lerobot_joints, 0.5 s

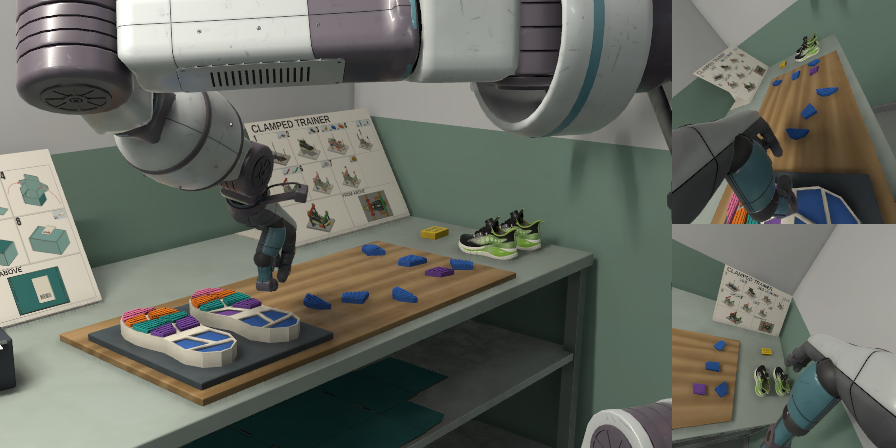R joints 72 48 -49 120 -130 96 -125, 650 -183 334, 0 0 -100, 100 0 0, 119, tips 21 -14 152, 30 130 154, 6 130 155. L joints 97 82 -116 120 63 -30 17, 520 371 75, -1 1 -100, -85 52 1, 19, tips 24 -31 133, 25 -86 135, 9 -54 93. Torso joints 557. Base. Camera -872 719 539, 92 -30 -24, -31 -95 0
{"right_j1.pos": 71.7, "right_j2.pos": 47.9, "right_j3.pos": -49.2, "right_j4.pos": 120.1, "right_j5.pos": -130.3, "right_j6.pos": 96.0, "right_j7.pos": -125.4, "right_grip.pos": 100, "right_thumb_x.pos": 21.3, "right_thumb_y.pos": -13.6, "right_thumb_z.pos": 151.9, "right_index_x.pos": 30.0, "right_index_y.pos": 129.6, "right_index_z.pos": 153.6, "right_middle_x.pos": 5.7, "right_middle_y.pos": 130.3, "right_middle_z.pos": 154.5, "left_j1.pos": 96.8, "left_j2.pos": 82.2, "left_j3.pos": -115.5, "left_j4.pos": 119.6, "left_j5.pos": 63.3, "left_j6.pos": -30.4, "left_j7.pos": 17.2, "left_grip.pos": 16, "left_thumb_x.pos": 24.1, "left_thumb_y.pos": -30.7, "left_thumb_z.pos": 133.2, "left_index_x.pos": 25.2, "left_index_y.pos": -86.5, "left_index_z.pos": 135.0, "left_middle_x.pos": 8.8, "left_middle_y.pos": -54.1, "left_middle_z.pos": 92.7, "t1.pos": 556.5, "forward.pos": 0.0, "left.pos": 0.0, "turn_left.pos": 0.0}

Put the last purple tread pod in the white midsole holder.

{"right_j1.pos": 71.8, "right_j2.pos": 47.9, "right_j3.pos": -49.1, "right_j4.pos": 120.1, "right_j5.pos": -130.3, "right_j6.pos": 95.9, "right_j7.pos": -125.4, "right_grip.pos": 100, "right_thumb_x.pos": 21.2, "right_thumb_y.pos": -13.5, "right_thumb_z.pos": 151.9, "right_index_x.pos": 30.0, "right_index_y.pos": 129.5, "right_index_z.pos": 153.6, "right_middle_x.pos": 5.7, "right_middle_y.pos": 130.2, "right_middle_z.pos": 154.5, "left_j1.pos": 96.7, "left_j2.pos": 65.0, "left_j3.pos": -113.6, "left_j4.pos": 107.7, "left_j5.pos": 106.5, "left_j6.pos": -33.8, "left_j7.pos": -42.5, "left_grip.pos": 16, "left_thumb_x.pos": 24.1, "left_thumb_y.pos": -30.4, "left_thumb_z.pos": 133.2, "left_index_x.pos": 25.0, "left_index_y.pos": -86.5, "left_index_z.pos": 135.0, "left_middle_x.pos": 8.8, "left_middle_y.pos": -54.2, "left_middle_z.pos": 92.2, "t1.pos": 556.0, "forward.pos": 0.1, "left.pos": -0.1, "turn_left.pos": 0.0}
